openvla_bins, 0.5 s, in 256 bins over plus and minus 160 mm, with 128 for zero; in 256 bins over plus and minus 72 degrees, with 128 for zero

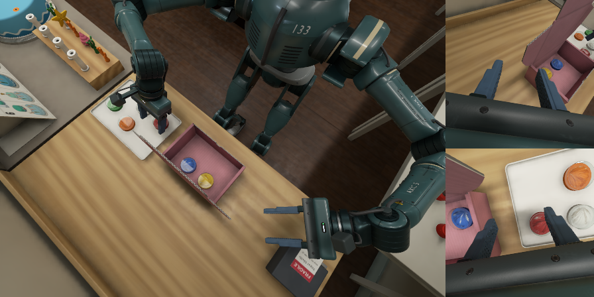R -219 -82 626, -24 53 81, -76 -62 18, 69. L 106 171 447, -90 13 41, 1 -95 32, 50. Base. Camera 698, 3 -31 -95

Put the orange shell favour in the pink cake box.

61 90 162 132 131 128 161 128 128 128 128 128 128 115 128 128 128
